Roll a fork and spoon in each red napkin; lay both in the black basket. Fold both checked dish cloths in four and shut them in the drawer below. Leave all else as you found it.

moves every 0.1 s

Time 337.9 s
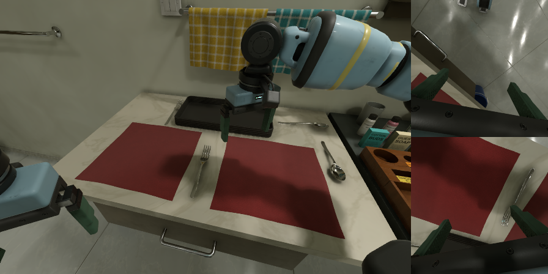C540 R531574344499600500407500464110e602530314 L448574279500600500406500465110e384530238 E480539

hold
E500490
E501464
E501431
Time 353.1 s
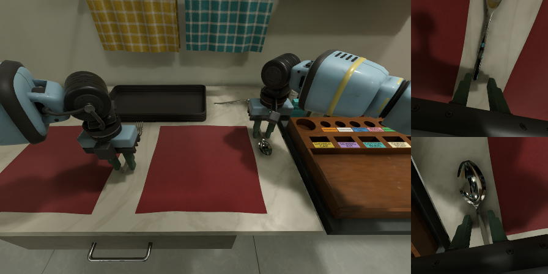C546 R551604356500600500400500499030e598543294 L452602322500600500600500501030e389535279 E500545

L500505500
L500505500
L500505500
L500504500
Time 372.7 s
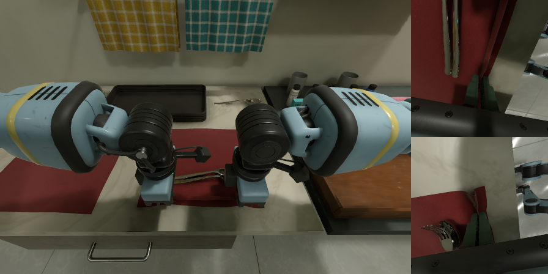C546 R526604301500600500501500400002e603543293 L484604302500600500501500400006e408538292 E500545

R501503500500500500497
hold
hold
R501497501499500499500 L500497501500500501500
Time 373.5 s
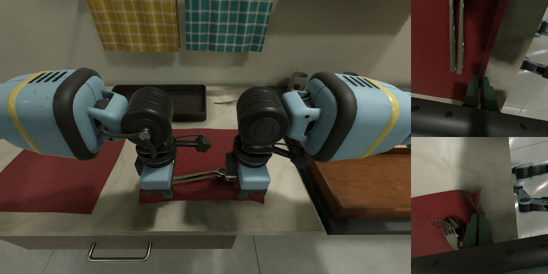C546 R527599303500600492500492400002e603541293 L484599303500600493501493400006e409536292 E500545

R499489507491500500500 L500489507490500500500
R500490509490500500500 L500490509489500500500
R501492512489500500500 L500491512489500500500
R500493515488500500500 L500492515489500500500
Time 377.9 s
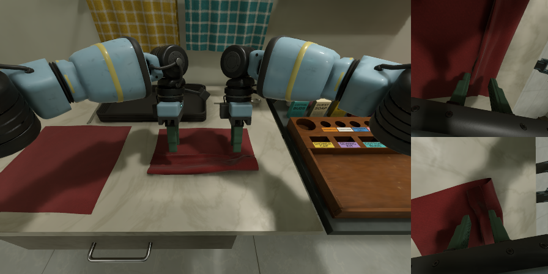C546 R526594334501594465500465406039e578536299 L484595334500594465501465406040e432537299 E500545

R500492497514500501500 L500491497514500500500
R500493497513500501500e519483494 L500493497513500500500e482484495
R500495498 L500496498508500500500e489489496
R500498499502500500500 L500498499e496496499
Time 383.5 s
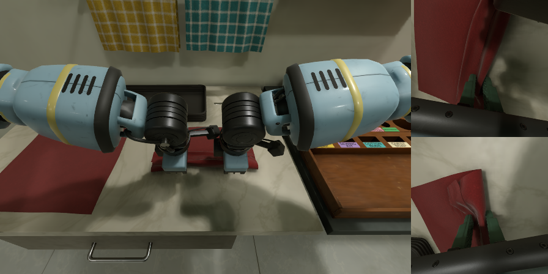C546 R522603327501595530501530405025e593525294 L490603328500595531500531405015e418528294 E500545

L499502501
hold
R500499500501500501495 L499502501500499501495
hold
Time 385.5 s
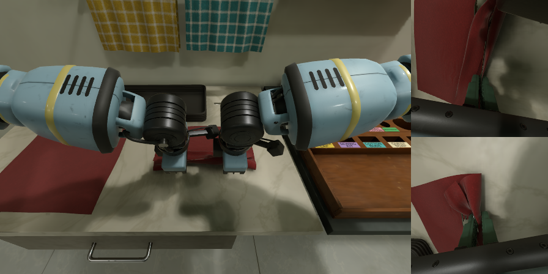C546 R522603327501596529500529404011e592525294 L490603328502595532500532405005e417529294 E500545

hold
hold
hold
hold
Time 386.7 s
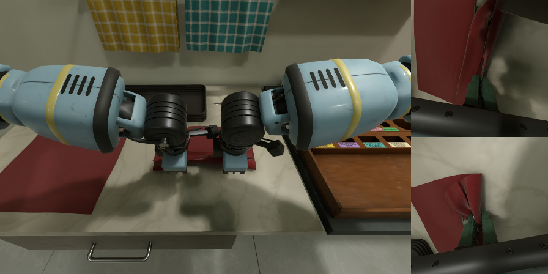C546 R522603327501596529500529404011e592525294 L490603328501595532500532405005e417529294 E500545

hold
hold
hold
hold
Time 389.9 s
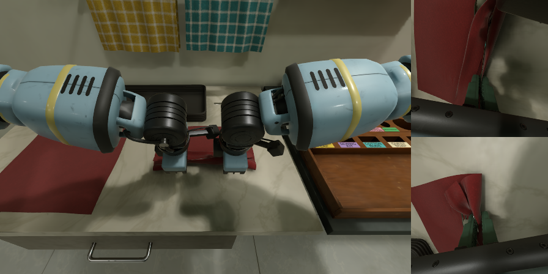C546 R522603327501596529500529404011e592525294 L490603328501595532500532405005e417529294 E500545

hold
hold
hold
hold
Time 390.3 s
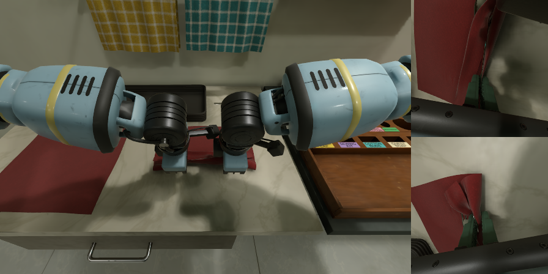C546 R522603327501596529500529404011e592525294 L490603328501595532500532405005e417529294 E500545

hold
hold
hold
hold
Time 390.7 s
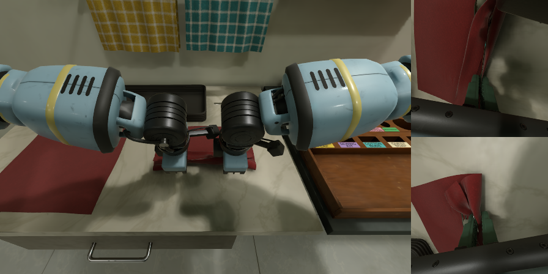C546 R522603327501596529500529404011e592525294 L490603328501595532500532405005e417529294 E500545

hold
hold
hold
hold
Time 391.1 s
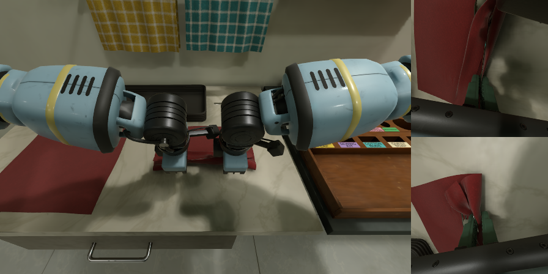C546 R522603327501596529500529404011e592525294 L490603328501595532500532405005e417529294 E500545

R500500500500500500497 L500500500500500500497
R500500500500500500507
R500500500500500500507
L500501500499500501507
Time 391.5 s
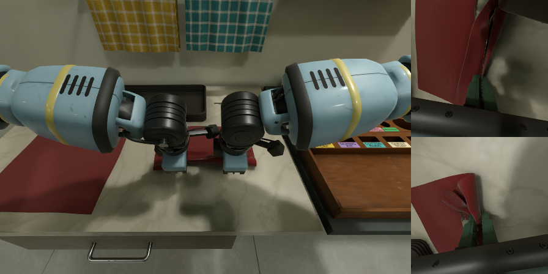C546 R522603327501596529500529404010e592525294 L490603329501595532501532405004e417529294 E500545

hold
R500500501501499500500
hold
L500500500
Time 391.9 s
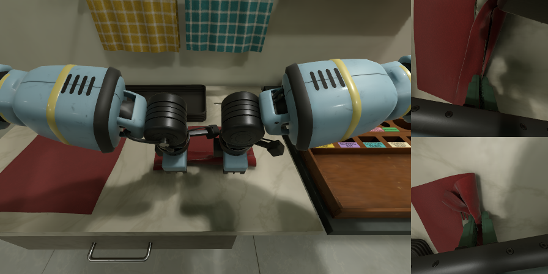C546 R522603327501596529500529404010e592525294 L490603328501595531501531405004e417529294 E500545

hold
hold
hold
hold
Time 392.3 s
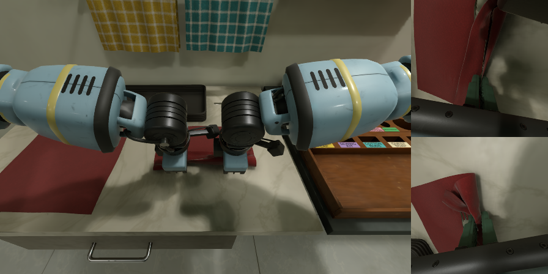C546 R522603327501596529500529404010e593525294 L490603328501595531501531405004e417529294 E500545

R500499497499499500500 L500499496498500500500
R500498494497499501500 L499498493496500501500
R500497494497499501500 L499497492495500501500
R501497494497499500500 L499497491494500501500
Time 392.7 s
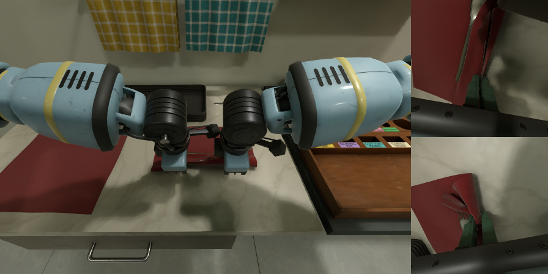C546 R521602325500597525501525403010e593525294 L490602326500596526501526404005e417528294 E500545

R501498492494499500500 L499498490492500501500
R500499489491500500500 L499499489490501501500
R500499489489500500500 L500500488488501500507
R501499489489500500500 L500500488488500500500
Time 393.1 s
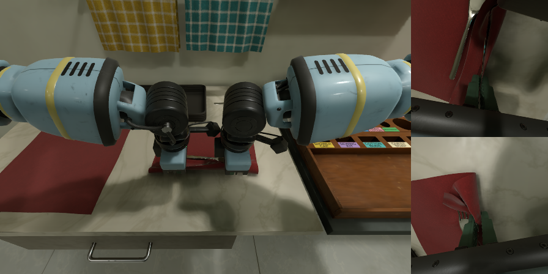C546 R522601320500599512501512401010e594526294 L490602321500599511501511401005e417529294 E500545

R500499489489500500500 L500499489489500500500
R501499489489500500500 L499499489489500500500
R501500492487500500500 L500499492486501500500
R501500496485500499500e494506503 L500499496484501500500
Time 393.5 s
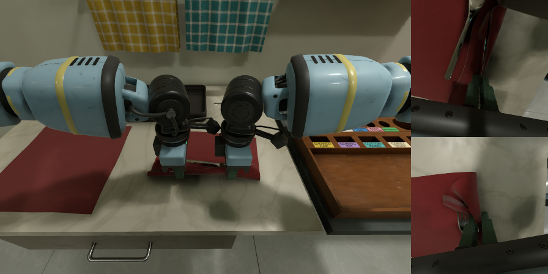C546 R522601316499600492501492400010e594529295 L490601317500600492501492400005e418531295 E500545

R500500499484499500500 L500499499483500500500
R500499499483499500500 L500499498483500500500
R500499498483500500500 L500499498483501500500
R500498498483500500500 L500498499483501500500
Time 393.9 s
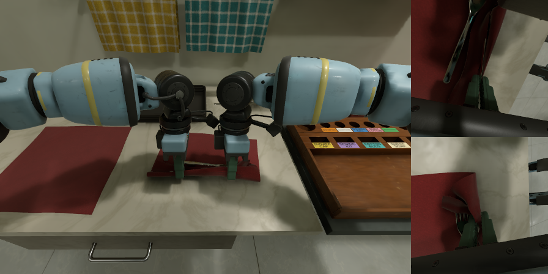C546 R522601316500595467501467405010e589534297 L489601316500595468501468405005e422536297 E500545

R500499500484500500500 L500499500483501500500
R500500502484499500500 L500499501484500500500
R500500503484499500500 L500499502484500499500
R500500503484500499500 L500499503484500499500
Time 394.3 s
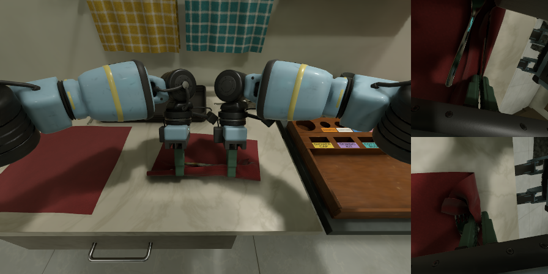C546 R522601317500584445501445416010e582541299 L489601317501584445501445416005e429542298 E500545

R500500502485500499500e479512503 L500500503484500500500
R500500503485500500500 L500499503484501500500
R500499504484500500500 L500499503484501500500
R500499504485500500500 L500499504485500500500e531508501
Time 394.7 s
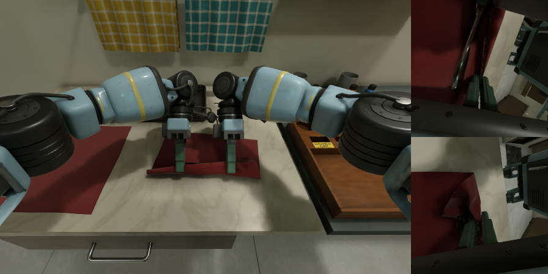C546 R522600318500568427501427432010e572547300 L489600318500568427501427432005e440548299 E500545

R500500502491499499500 L500500502490500500500
R500500500
L500499499
hold
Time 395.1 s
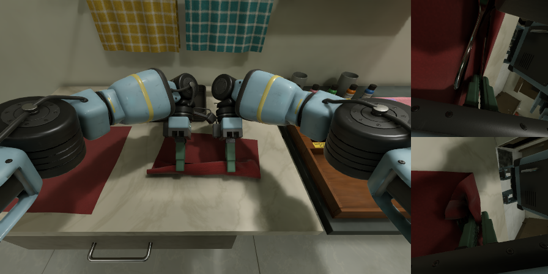C546 R522600318501564423501423436010e567550300 L489600319500564423502423436005e445549299 E500545

hold
hold
hold
R500499502502503500500 L501499504501503499500e510494500
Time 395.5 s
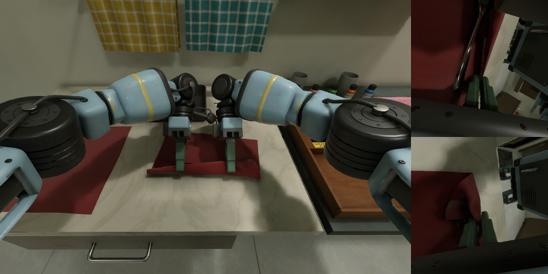C546 R522600318501564423500423436010e567550299 L489600319500564423501423436005e445549299 E500545

R500498504503505500500 L501499510502505499500e522487499
R500497505503506501500 L501498511502506499500e528486499
R499497506503506501500 L500498511503507499500e529486497
R499496506503506500500 L499498510503506500500e530489496
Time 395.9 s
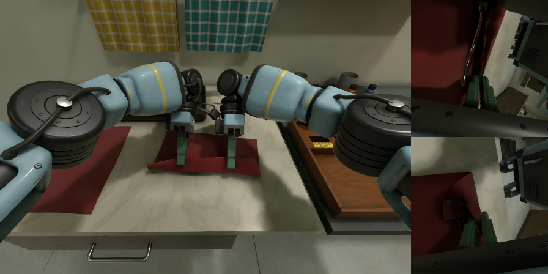C546 R522598320494568427494426433010e570548300 L489599324494567426494426433005e456543299 E500545

R499497505503506500500 L500498510503505500500e529493493
R500500504503504500500 L500499508503504499500e520497496
R501502504 L500501506502502500500e510502497
R500504504501500500500 L500502503501501500500e502505499
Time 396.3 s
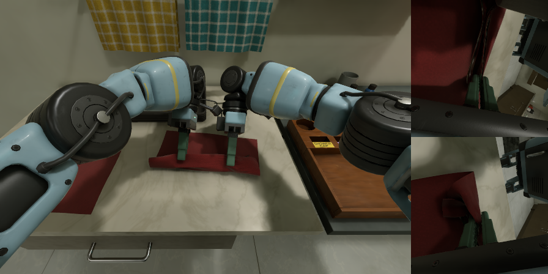C546 R522598322490570429491428431010e572547300 L490599327491570429491429430005e464542297 E500545

R500505503501499500500 Le500503499
R500503502
R500502501501500500500
hold
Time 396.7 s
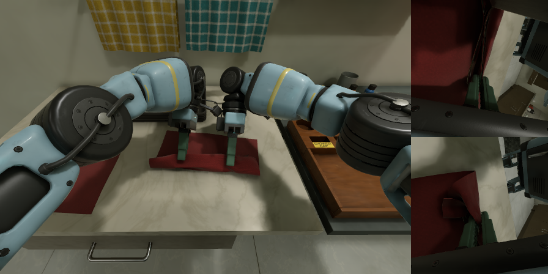C546 R522599323491570429492429430010e571548300 L490599327490570430491429430005e465543297 E500545

R500502501
hold
R500502499 L500500498 B501500500
R500502497 L500500496 B503500500
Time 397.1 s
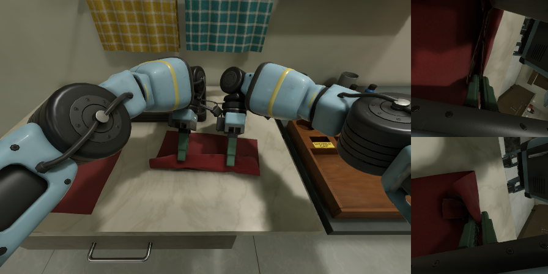C546 R522599322491570430492429430010e572548300 L490599326490570430492429430005e464542297 E500545

R500502494 L500500494 B506500500
R500502492 L499501491 B509500500
R500502490 L500500489 B512500500
R500502488e514494498 L500500488 B513500500
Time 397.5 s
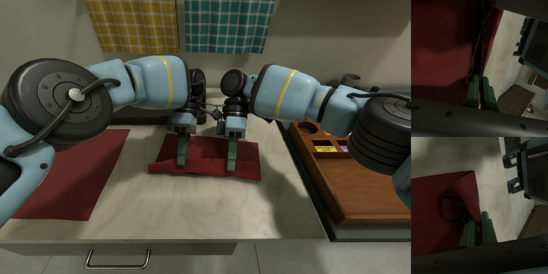C546 R522599318491570429492429430010e576547299 L490599322490570430492429430005e460535297 E500545

R500502487 L500500486 B514500500
R500502486 L500500485 B514500500
R500502487 L500500486 B514500500
R500501487 L499500487 B513500500
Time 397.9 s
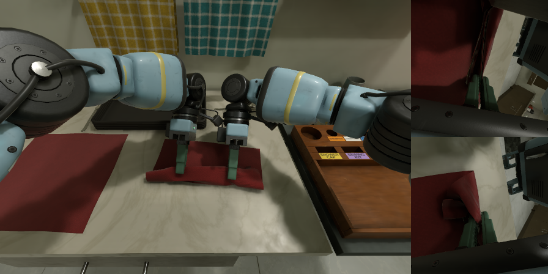C546 R522599312491570429492429430010e581545298 L490599316491570430492429430005e456528296 E500545

R500502489 L499500488 B512500500
R501502491 L499500490e499490498 B510500500
R501502493 L500500492e501492498 B508500500
R501502495 L500500495e499496499 B505500500
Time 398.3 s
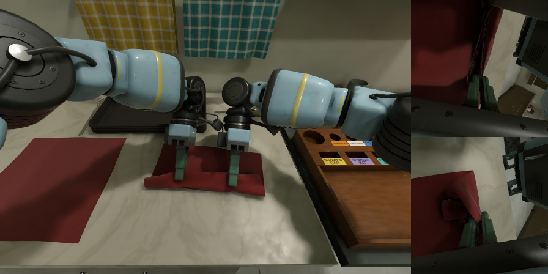C546 R522599308491570429492429430010e585545298 L490599312491570430491429430005e454524296 E500545

hold
hold
R500501500501500499500
hold
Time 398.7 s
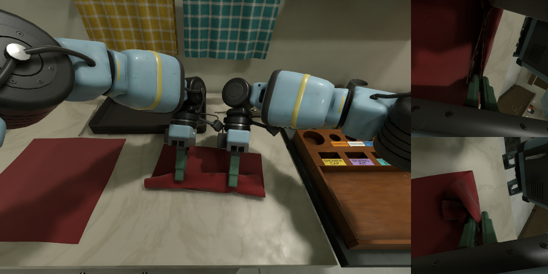C546 R522599308491570430491429430010e585545298 L490600312491571430491429430005e454524296 E500545

hold
R500500500500500500500 L500500500500500500500
R500501500498500500500 L500501501499500500500
R500501500496500500500 L500503503496501500500
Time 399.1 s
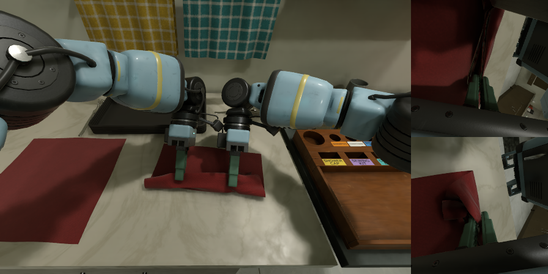C546 R522599308491569428491427432010e585545298 L490600312491570429492428431005e454524296 E500545

R500501500496501501510 L500503503495501500510e501518504
R500500499 L500501501497500500506
R500498499500500500504 L500498498499500500512e494504502
R500497498 L500497498e494501501
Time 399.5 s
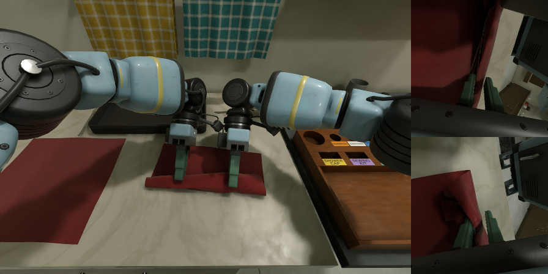C546 R521599308490567426491426434022e584546298 L490600312490567426491426434022e453529297 E500545

R500497500 L500497501500500500506e495503501
R501495505501500500500 L501495505501500500500e499502501
R501494509502500500504 L501494508502500499500e500501501
R501493509502500499500 L501493509503500499500e498500500
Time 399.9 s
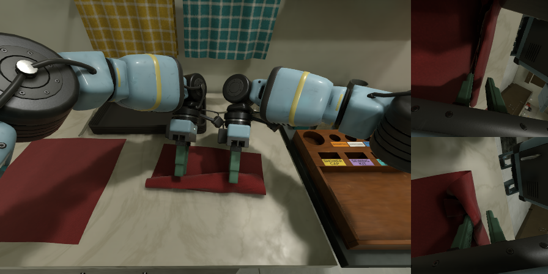C546 R522597310490568428491427432026e584545298 L490598315491568428491427432024e452530298 E500545

R501492509504500499500 L501493509504500500504e497500500
R501490510507500499500 L501490511506500499500e495496500
R502489511509500499504 L501488511508500499500e493491499
R502489511509500499500 L502489511509500499500
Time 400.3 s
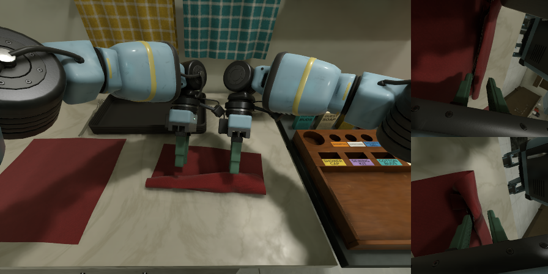C546 R522592314491576435490435425030e584540298 L490593319492575435490434425028e450528298 E500545

R501491509511500499506 L502492508511500499509
R500493504514500498500 L500493504515500498500e479477495
R500495500517500498507 L499495499517500498506e471479495
R500495499518500498500 L499496498518500498500e470480493
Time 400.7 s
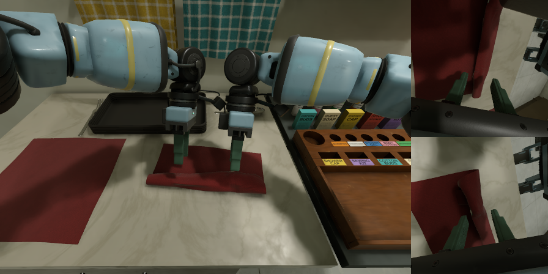C546 R523590316494588454488453412043e588534297 L491591321494588454489453412043e443519296 E500545

R500495499518500498507 L500496499518500498507e474481492
R500495500517500498500 L500496499517500498500e476485492
R500495500513500498500 L500496499513500498500e480491494
L500498499506501499500
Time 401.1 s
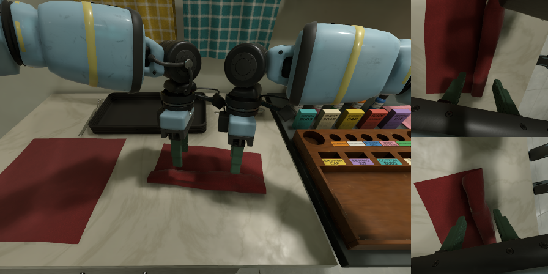C546 R523588316497597474488474404050e593526294 L491589321497597474488474404050e432513293 E500545

hold
R500500501500500501500
hold
hold
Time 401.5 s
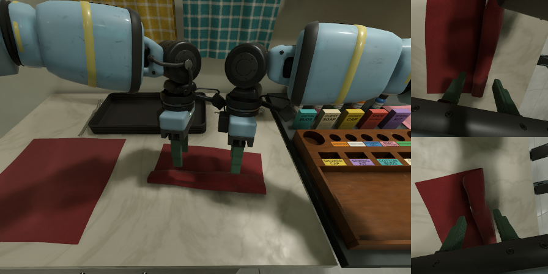C546 R523588316497597474488474404050e593526294 L491589321497597474487474404050e432513293 E500545

hold
R501504498507500499503 L498505498506499500503
R502508496514500498505e508488494 L497509496511499499505e486494495
R502507495517499498500 L496509494513499499500e482499496
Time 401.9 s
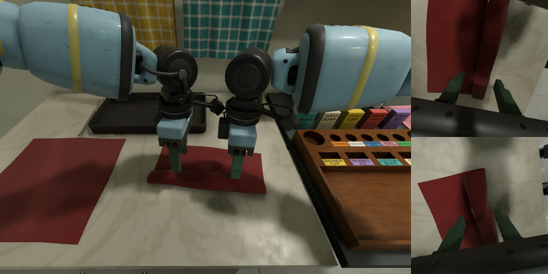C546 R523590315499599487488487402055e594523293 L490591319498599485488484402055e429511291 E500545

R502508495517499498500 L497509494513499499500e482500496
R502508495516499498500 L497509495513499499500e485497495
R502508495516499498505 L497509495513499499505e488498496
R502507495517499499500 L497508495513498498500e488501497
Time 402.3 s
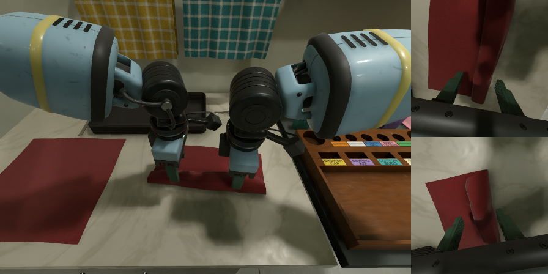C546 R524593312502599512489512401060e596518291 L489595317500600505489504401060e422511290 E500545

R502507496516499499500 L498508495512499498500e488504498
R501508497512499499500 L499508496509500499500e493505500
R500509498508499499500 L499509498505500499500e498504501
R500509500506500499500 L500509500503500499500
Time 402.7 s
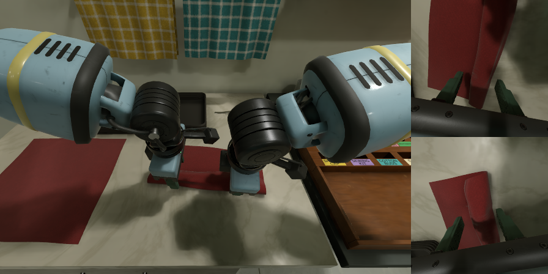C546 R524597311503596529491529405060e595516290 L488599316502599516490516402060e419512289 E500545

R500509499506500499497 L500510500503500500497
R500508499506500499500 L500510499503500500497
R500507499506500499500 L500509499503500500500
R500505500 L500505500
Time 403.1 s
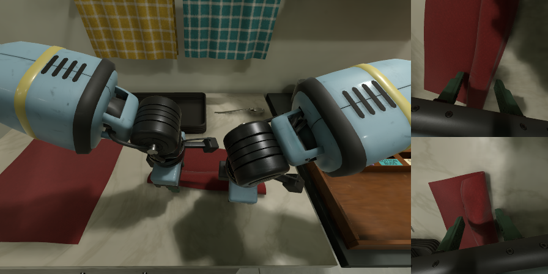C546 R524600311504593537491537408057e593517291 L488602315502598520490521403057e420514290 E500545

L500502500
R500500500
hold
hold
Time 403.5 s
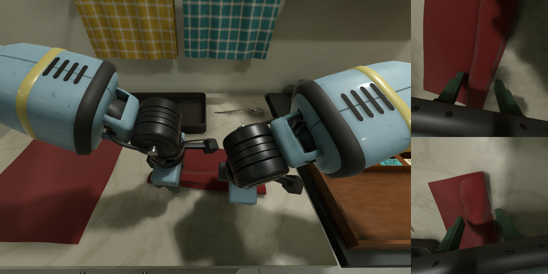C546 R524600311504593537491537408057e593517292 L488603315502598520490521403057e420514290 E500545

hold
R500501500500500500497 L500500501500500500497
R500501501 L499500502
R500501501500500500497 L499501503500500500497
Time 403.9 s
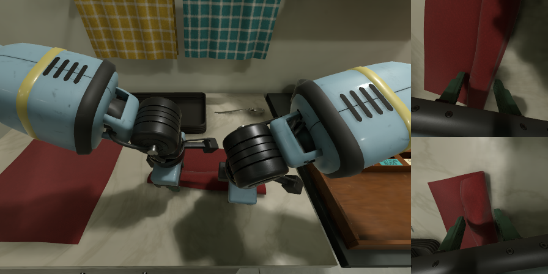C546 R524601311504593537491537408053e593518292 L488603316502598521490521403051e420514290 E500545

R500501501500500500497
R500501502 L500501502500500500497
R500501502500500500497 L500500502
R499501501 L500500502500500500497
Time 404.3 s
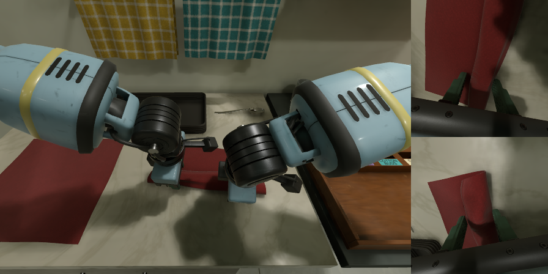C546 R524601312504593537491537408048e593518292 L488603317502598520490521403045e420514290 E500545

R499501501500500500497 L500501502
R500501501 L499501502500500500497
R500501502500500500497 L499501502
L500500502500499500497
